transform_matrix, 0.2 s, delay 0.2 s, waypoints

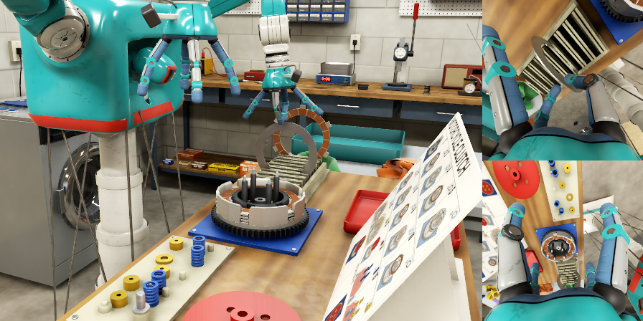R 382 -405 1150, -1 0 -100, -50 87 1, 126, tips 0 -73 123, 72 0 123, 0 72 123, -72 0 123. L 445 38 1027, 13 -2 -99, -9 -100 1, 12, tips 0 13 123, 96 0 109, 0 -13 123, -96 0 109. Base. Camera 657 -1074 1242, -26 92 -28, 96 28 2
right matrix: -0.867 -0.497 -0.010 0.382 -0.498 0.867 0.000 -0.405 0.009 0.005 -1.000 1.150; gripper: 0.126; thumb: 0.000 -0.073 0.123; index: 0.072 0.000 0.123; middle: 0.000 0.072 0.123; ring: -0.072 0.000 0.123
left matrix: 0.987 -0.088 0.133 0.445 -0.086 -0.996 -0.018 0.038 0.134 0.006 -0.991 1.027; gripper: 0.012; thumb: 0.000 0.013 0.123; index: 0.096 0.000 0.109; middle: 0.000 -0.013 0.123; ring: -0.096 0.000 0.109
base: 0.000 0.000 0.000

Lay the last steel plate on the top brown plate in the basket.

left matrix: 0.987 -0.088 0.134 0.446 -0.086 -0.996 -0.019 0.038 0.135 0.007 -0.991 1.018; gripper: 0.008; thumb: 0.000 0.010 0.123; index: 0.097 0.000 0.108; middle: 0.000 -0.010 0.123; ring: -0.096 0.000 0.108
